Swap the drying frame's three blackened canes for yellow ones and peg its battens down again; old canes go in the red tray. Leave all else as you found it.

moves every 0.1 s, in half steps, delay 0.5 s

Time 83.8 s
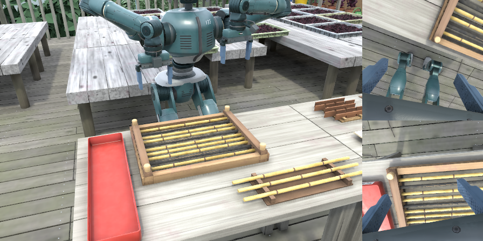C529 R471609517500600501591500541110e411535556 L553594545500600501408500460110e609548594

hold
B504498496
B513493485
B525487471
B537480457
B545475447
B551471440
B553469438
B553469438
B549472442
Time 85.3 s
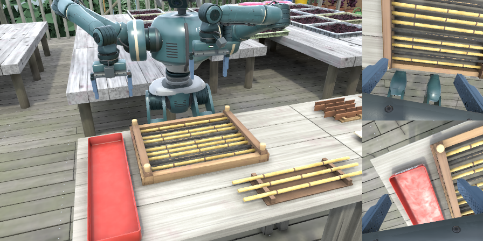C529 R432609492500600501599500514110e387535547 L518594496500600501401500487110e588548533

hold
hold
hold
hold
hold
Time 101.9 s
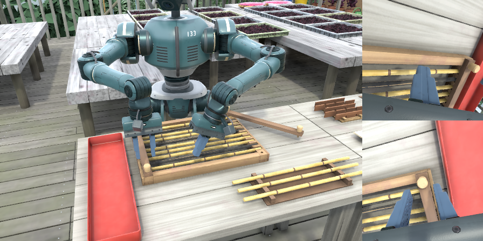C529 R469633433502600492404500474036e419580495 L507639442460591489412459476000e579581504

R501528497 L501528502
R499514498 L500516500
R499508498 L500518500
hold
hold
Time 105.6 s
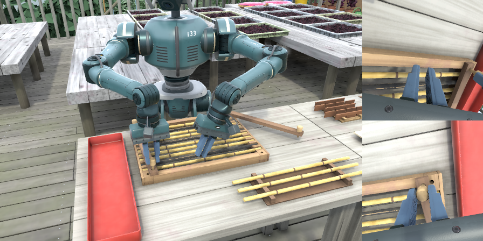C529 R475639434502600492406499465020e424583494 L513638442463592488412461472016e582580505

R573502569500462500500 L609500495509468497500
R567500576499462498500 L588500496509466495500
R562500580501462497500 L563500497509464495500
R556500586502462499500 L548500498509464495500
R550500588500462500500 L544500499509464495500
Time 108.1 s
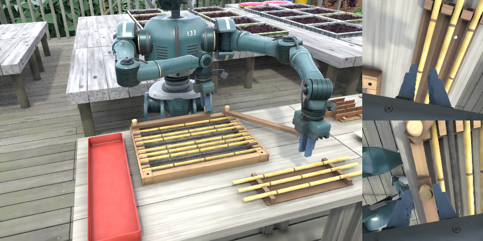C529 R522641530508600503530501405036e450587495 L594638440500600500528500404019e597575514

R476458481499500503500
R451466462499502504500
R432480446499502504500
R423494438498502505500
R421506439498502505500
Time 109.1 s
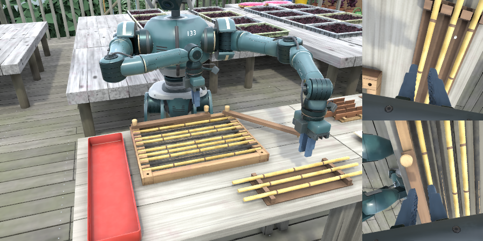C529 R509632519505600502528501404019e435581493 L594638440500600500527500404019e597575514

R482512485499502503500
hold
hold
hold
R501516502 L499518498
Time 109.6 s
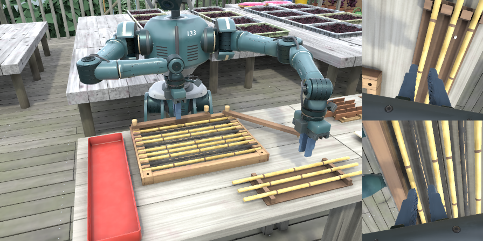C529 R492638506501600501528500404019e416584496 L594638440500600500527500404019e597575514

R501534502 L499538498
R501546502 L499552498
R503546501499500498500 L501552496
R503538501 L499546498
R500530500 L499536498
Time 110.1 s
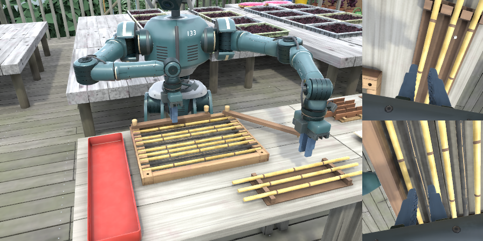C529 R488640503500600500527500404019e414584496 L594638440500600500527500404019e597575514

R500518500 L500520500
L500510500
R500502500
hold
R500500500500500500481 L500500500500500500481
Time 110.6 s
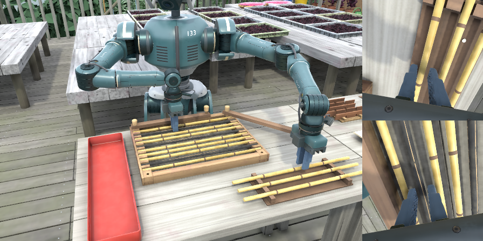C529 R489651504501600500527500404019e414590497 L594651439500600500527500404019e595581513

hold
hold
hold
R500496500 L500496500
R500474500 L500476500
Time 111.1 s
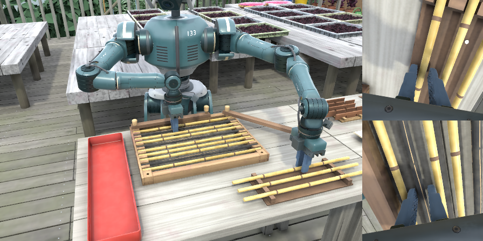C529 R489653504501600500527500404018e414591497 L594653439500600500527500404019e595582513

R497450499 L500452500e507470502
R488430489500502500500 L497426503
R478424480502506499500 L492412507
R470448470502520499500 L470418523
R466478465500532500500 L448436540
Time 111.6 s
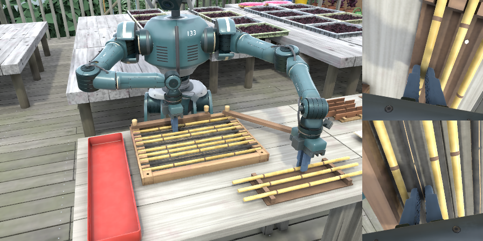C529 R489652504501600500527500404010e414591497 L594652439500600500527500404010e595582513

R459494457500538500500 L432464554501500502500
R450498448500540500500 L422486562
R446500445500538500500 L419500565
R447502447500538500500 L416502564501500502500
R447500447500538500500 L416502564e512492515
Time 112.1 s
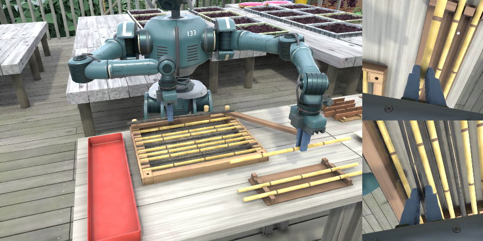C529 R485637500501600500520500402010e409583498 L591634441500600499527499404010e599572516

R447500447500538500500 L416502564501500504500e505488509
R446500445500538500500 L417502566
R446500445499538503500 L419502565
R449500446499538503500 L418500563
R446498445500540500500 L416502564501502502500
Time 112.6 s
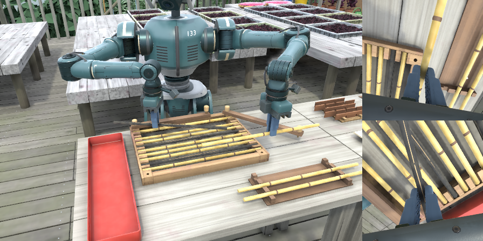C529 R471637485501600500481501402010e398583502 L569630459500600499527499404010e606568524

R446500445500540500500 L417502566
R447500447500538500500 L419500565501500502500
R447500447498538501500 L417500566e469486473
R447500447498538501500 L417502566501500502500e461482469
R453500451500538500500 L416508564
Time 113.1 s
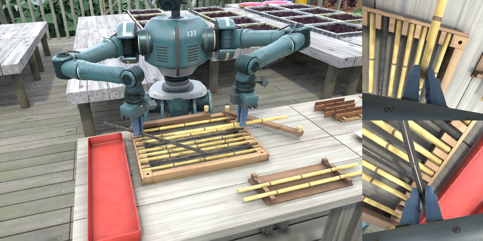C529 R457637470500600500448500415010e391582506 L547630476498600499527500404010e606566524

R456502454500538500500 L420514562499500503500
R452506449498538501500 L425528558
R446510443498536501500 L432540554501500502500
R449510446500534500500 L445540543
R460510459500528500500 L462530530501500502500
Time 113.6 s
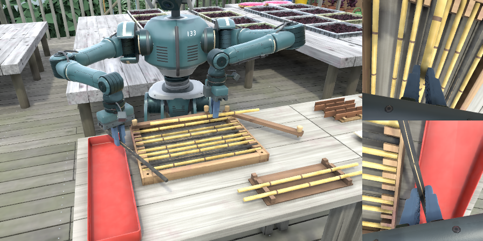C529 R443637456500600500421500439010e389582508 L525630494498600499527500404010e598563517

R477504478498516501500 L480516516
hold
R500500500500500500500 L500500500
hold
hold
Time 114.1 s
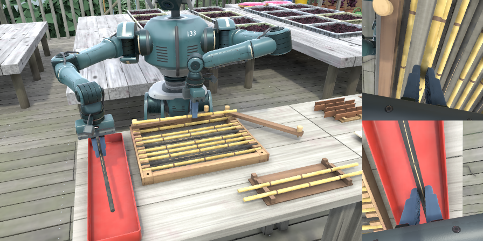C529 R431639443500600500406500465010e391583507 L509637506497600499527500404010e583565507

R500506500 L502506499503500501500
R500514500 L504514499505500502500
R500520500 L503526497
R500522500 L501534497
R500524500 L501534502
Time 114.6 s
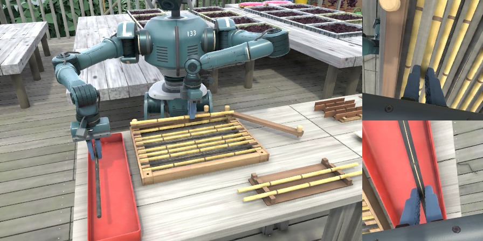C529 R428639441500600500404500472010e392583506 L506640509496600499527500404010e581566506

R500528500 L501526502
R500530500 L500518500
R500532500 L503510501e496498499
R500528500 L507504502
R500526500 L511502502
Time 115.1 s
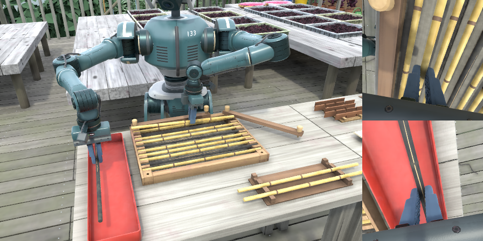C529 R428644441500600500404500472010e392585506 L507645508495600501527502404010e582569505

R500522500 L511502502
R500520500 L507504502501502497500
R499516498 L503506501502500495500
R500514500 L503510501502500493500
R500508500 L501510502502500493500
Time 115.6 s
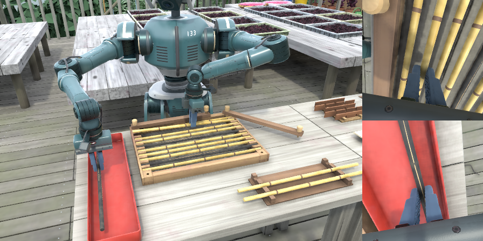C529 R428651441500600500404500472010e392588506 L507649509495600501527502404010e581571505

R500506500500500500510 L500508500501500496510
R500504500500500500509 L500504500499500498509
hold
hold
R500494500 L500496500
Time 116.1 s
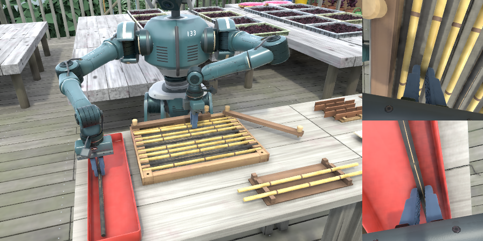C529 R428656441500600500404500472010e393590506 L509651509498600502526502404010e581571505

R500476500e499482496 L500480500
R500452500 L502460499
R503426503 L506440494
R509414507500498500500 L514430486
R522432513500488500500 L535446468
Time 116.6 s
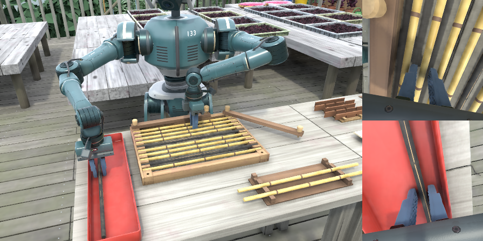C529 R428657441500600500404500472019e393591506 L509651509500600502526502404019e580572504

R533458520500478500500 L557468450497500499500
R543484525500470500500 L570488439496500499500
R549494529500464500500 L571496437495500498500
R553502534500462500500 L573502436
R553502534502464499500 L572502439497500497500
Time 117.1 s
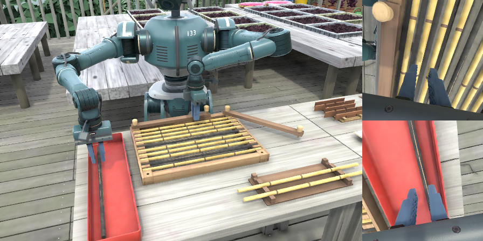C529 R429641441500600499404500471019e391584506 L511638507499600502526502403019e583566507

R554502534502464499500 L572500439496498499500e534500530
R557500535500462500500 L571500437496498499500
R555500536500464500500 L571500437495500498500
R555500536500464500500 L571500437495500498500
R555502536500464500500 L572500439496500499500
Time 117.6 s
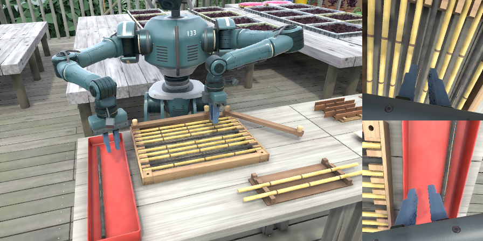C529 R441637449500600499417500444019e392582506 L529636491501600499526499404019e597565515

R553500534500464500500 L572498439496500499500
R554500534500464500500 L569498437495500498500
R554500534500464500500 L571500437495500498500
R554500534501464502500 L571500437495500498500
R553500534503464501500 L570500439
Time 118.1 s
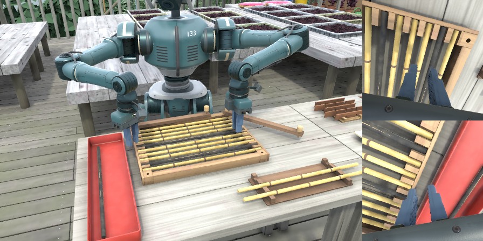C529 R456637459501600500441500419019e395582504 L548636474501600495527495404019e604566522

R553500534502464499500 L570500439495500498500e493500492
R549502531500464500500 L570500439
R552504533500464500500 L571500437495500498500
R554506534500464500500 L569504437495500498500
R555508536500464500500 L568506440496500499500
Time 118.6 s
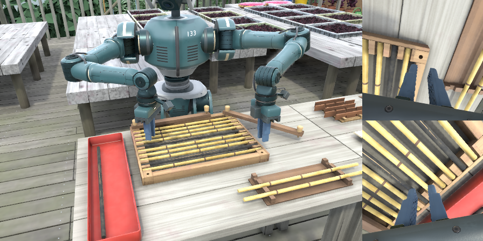C529 R470637468500600500471500404019e402583501 L567636457502600491527491404019e607569524

R558510537500464500500 L565508443496498499500
R552512533500468500500 L552508454
R541512526500474500500 L535506468495500498500
R522506515502484499500 L517502483
hold
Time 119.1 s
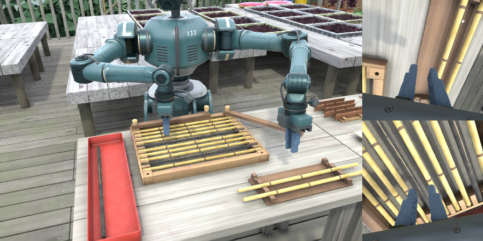C529 R483638476500600500501500400019e411583497 L584636442504599488526488404019e603571520

R501500502 L499500498500500500500
R500500500499500498500 L500500500
hold
hold
hold
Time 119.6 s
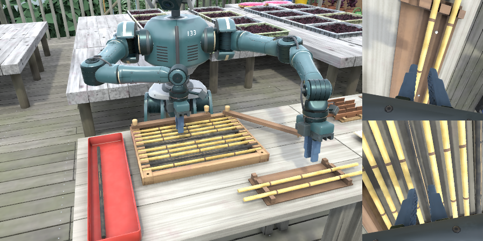C529 R494640484500600501527501404019e420584495 L596638432504599485527485405019e597574514

R500516500 L499518498
R499534498 L501538496
R499544498 L502552493
R499544498500502500500 L501552491
R500540500 L500546494
R500530500 L501536496
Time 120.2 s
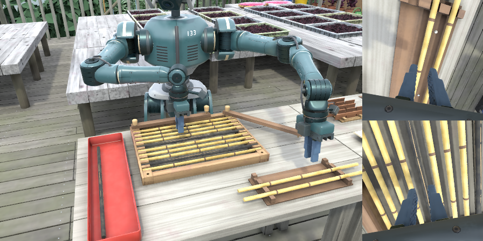C529 R495640484501600500527500404019e420585495 L596638432504599486527485405019e597574514

R500518500 L501520497
L499508498
R500502500
hold
R500500500500500500481 L502500499500500500481
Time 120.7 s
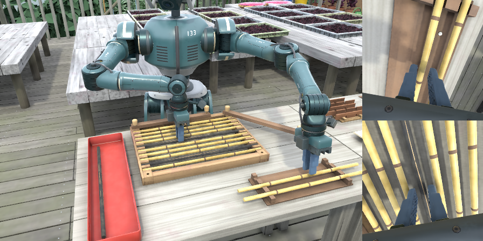C529 R494650484500600501526500404019e420590495 L596650430504599486527485405019e594581512

hold
hold
hold
R500496500 L500496500
R500474500 L500480500
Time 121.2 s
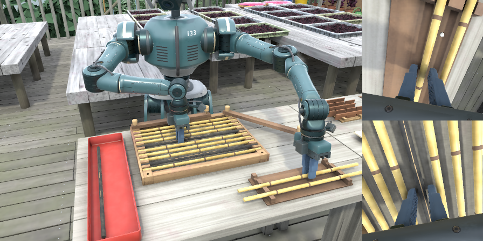C529 R494653484500600501526500404019e420591495 L596653430504599486527485405019e593582511

R499450498e494466496 L500460500
R489430493500502500500 L499434503
R476426485500506500500 L494420506
R470446481502518499500 L478416514e518448515
R469476479502532499500 L458430530503500501500
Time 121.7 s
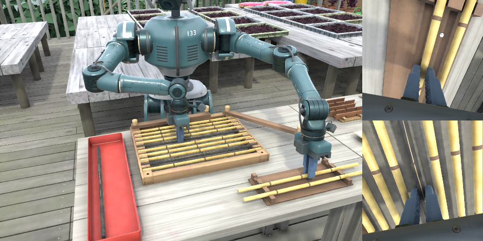C529 R494653484500600501526500404010e420591495 L596652430504599486527485405010e593582511

R463496473500538500500 L439458543505500502500
R453500468498538501500 L427484551505500502500
R450500467500538500500 L421498553505500502500
R449500465500538500500 L419500554503500503500
R449500465500538500500 L419502554504500505500
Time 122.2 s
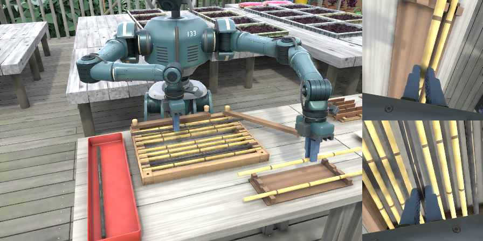C529 R490637481501600501520500402010e416582495 L594635431504599485527485405010e596573514

R449500465500538500500 L421500553504500505500
R449500465500538500500 L419500554505500502500
R448500467500538500500 L420500556505500502500e496486499
R448500467498538501500 L420502556505502502500
R447500466498538501500 L420500556505502502500
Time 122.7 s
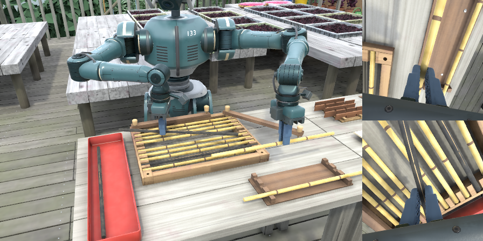C529 R478637473501600501485501401010e407581498 L575630444503599488527488404010e602567520

R449500465500538500500 L419500554503500503500
R451500464500538500500 L419500554503500503500
R453500468500538500500 L420500556506502504500
R453500470500538500500 L420502556
R453502468500538500500 L421510553503500503500e466492476
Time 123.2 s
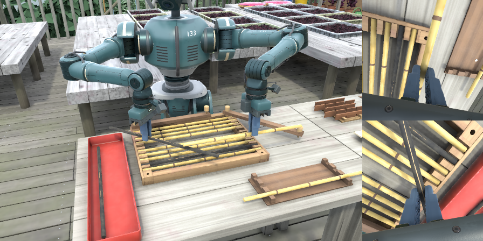C529 R465637463501600500451501413010e400582502 L554630459500600492527492404010e602565520

R449504463500538500500 L421518553503500503500
R444508462500538500500 L427528551505500502500
R447510464498538501500 L434538547
R450510467498534501500 L447536536503500503500
R458508472500530500500 L463526526
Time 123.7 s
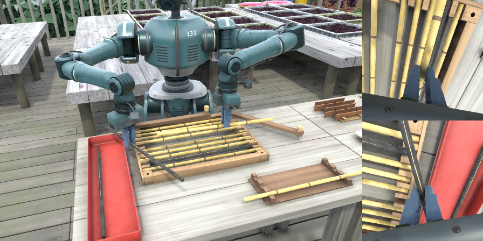C529 R452637455501600500424501435010e395582504 L533630474498600495526496404010e597564516

R478504485500518500500 L481512513
R494500494
hold
R500500500
L500502500
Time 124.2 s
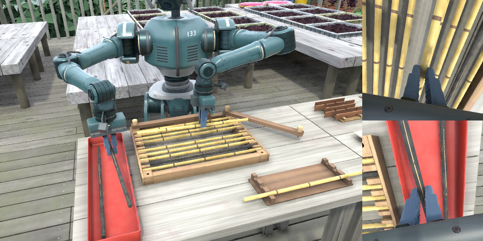C529 R438639445501600499406500465010e393583505 L515637487497600498527499404010e587565509

R500506500 L500512500
R500512500 L500524500502502499500
R500520500 L500534500
R500522500 L500538500
R500526500 L500536500
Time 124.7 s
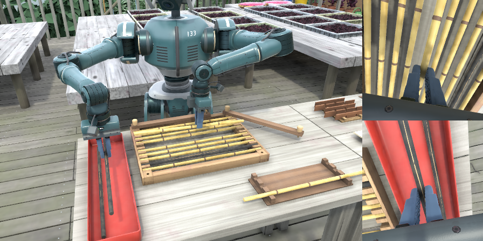C529 R435639443500600499404500472010e393583505 L512639488496600499527500404010e585566508

R500528500 L500526500
R500530500 L500516500
R500530500 L503510501
R500530500 L509506501
R502526499 L511502502
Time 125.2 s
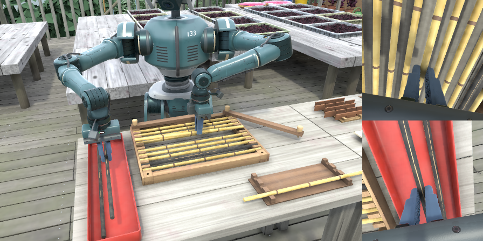C529 R435644443501600500404500472010e393584505 L512646488496600500526501403010e584570507

R500522500 L511500502
R500520500 L507502502499500498500
R500516500 L504508501501500496500
R500512500 L503512501502500493500e482496491
R500510500 L503512501502500493500
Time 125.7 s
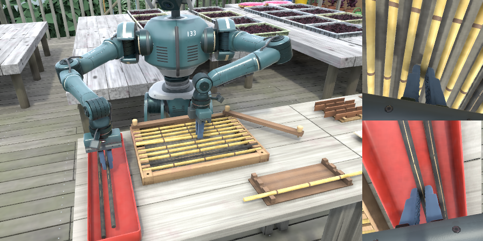C529 R435652443501600500404500472010e394588505 L513650488496600500526501403010e584572506

R500508500501500502510 L502508499501500496510
R500504500500500500509 L502506499501500497509
hold
hold
R500496500 L498496501
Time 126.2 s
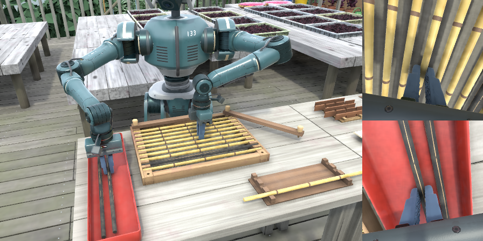C529 R435656443501600499404501472010e394590505 L514651489498600500526500403010e584572506

R500476500 L500484500
R502452499 L500466500
R505426502 L502444499
R510414503500498500500 L507432495
R521432505500488500500 L527440480497500499500
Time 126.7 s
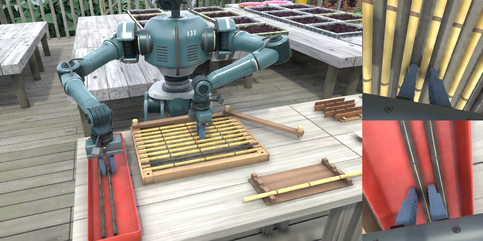C529 R435657443501600500404500472019e395590505 L514652489500600501526501403019e583572506

R532460508501478502500 L549456464495500498500
R543484508503470501500 L564478452493500498500
R549494508502466499500 L569494448493500498500
R552500509500464500500 L570500447492500496500
R553500511500464500500 L570500446490500497500
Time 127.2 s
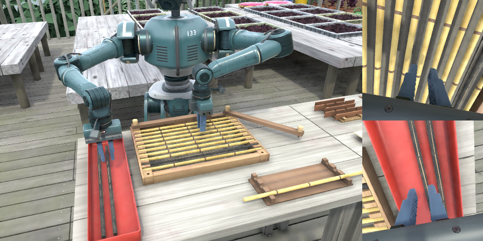C529 R436643443501600499404500472019e393584505 L515642488500600500526500403019e585567507

R555500512500462500500 L570500446490500497500e530498523
R555500510500464500500 L569502448493500498500
R555500510500464500500 L569500448493498498500
R553500511500464500500 L572500447490498497500
R553500513500464500500 L570500447490500497500
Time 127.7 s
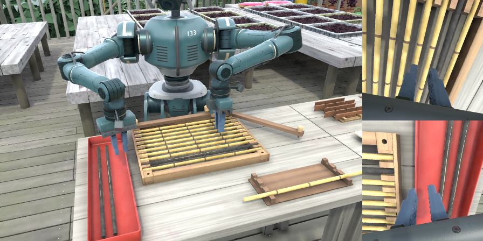C529 R448637445500600500417500444019e398582502 L532636475502600494526493404019e594565514

R553500511500464500500 L569500448490500497500
R555500510500464500500 L570500446490500497500
R555502510500464500500 L570500446492500496500
R555502510500464500500 L567498449493500498500
R553500511500464500500 L569498448490500497500
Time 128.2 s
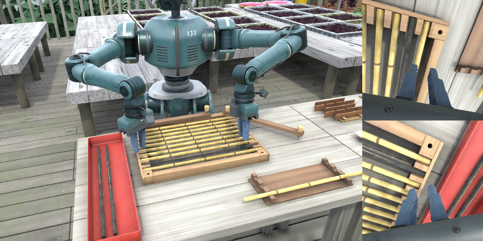C529 R463637449500600500440500420019e406582499 L551636461504599486526485405019e601566519

R548500510500464500500 L570500447490498497500e500502500
R544502510500464500500 L569500448490498497500
R551504512500464500500 L568500446490500497500
R562506512500464500500 L570504447490500497500
R563510511500464500500 L567508449493500498500
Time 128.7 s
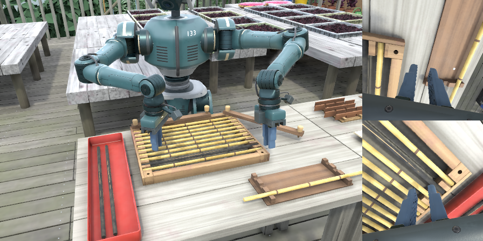C529 R477637452500600500470500405019e415582496 L569636447506598479526478406019e604568521

R557512512502464499500 L560510453493500498500
R550510510500468500500 L546508462493500498500
R543508508500472500500 L534506475
R525504506500484500500 L517504488497500499500
R508502504500494500500
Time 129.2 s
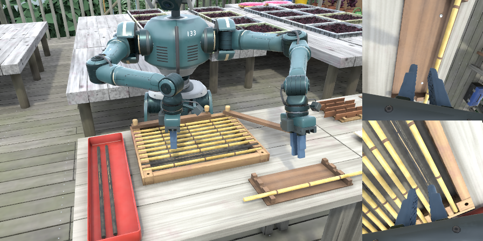C529 R492638455500600500503500400019e426583494 L588637433508595471526470408019e603571520

hold
hold
R499500498
hold
R500508500 L501508497
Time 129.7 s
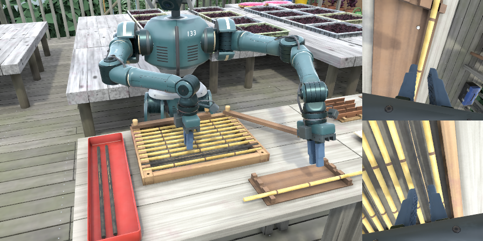C529 R502640457500600500526501404019e437583493 L597639425509594468526467409019e600574517

R502524499 L501526491
R501538497499500498500 L504542486
R501546496 L505550483502500499500
R499544498 L505548483
R502534499 L502540487
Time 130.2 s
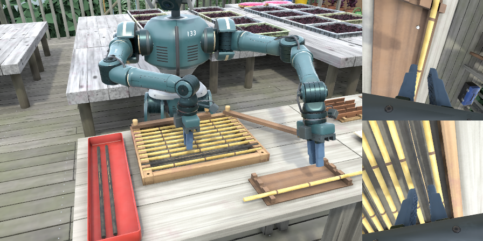C529 R502640457500600500526500404019e437583493 L597639425509594468526466409019e600574517

R500522500 L502526493
R500512500 L501512496
L501504497
hold
hold
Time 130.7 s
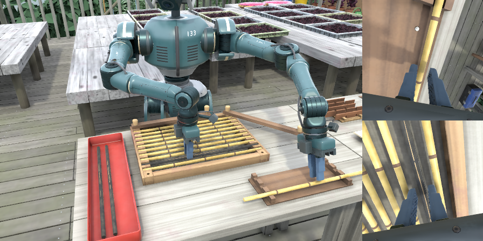C529 R502651456501600500526500404019e437588494 L598650422509594469526467409019e595581513

R500500500500500500481 L500500500500500500481
hold
hold
hold
R500496500 L500496500
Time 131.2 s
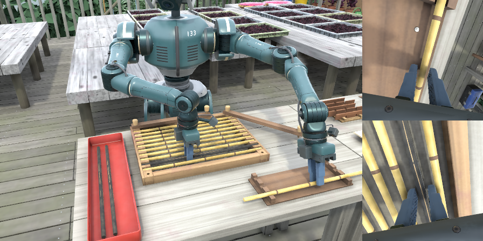C529 R502653456501600500526500404019e437590494 L599652421509594468526467409019e593583511

R500476500 L500482500
R498452501 L500466500
R487430498500502500500 L500444500
R475426496500506500500 L497428503
R470446494500520500500 L486420507
R468476494500532500500 L471428514501500502500
